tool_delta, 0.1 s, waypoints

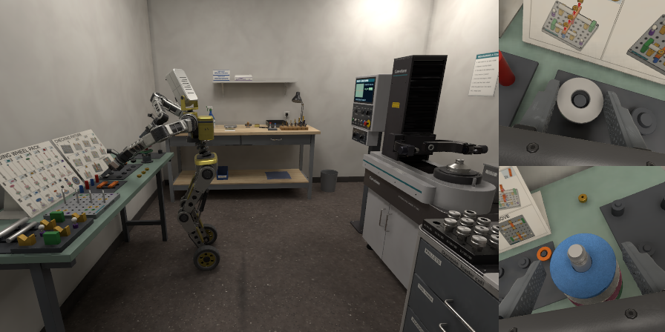R -782 326 1998, -76 65 9, 13 1 99, 86. L -897 499 1599, -76 64 -10, -13 0 99, 50. Base. Camera 501, 0 27 96, 100 0 0

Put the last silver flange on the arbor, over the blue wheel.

R498500493500500499500 L504500497499500501490 B500500500
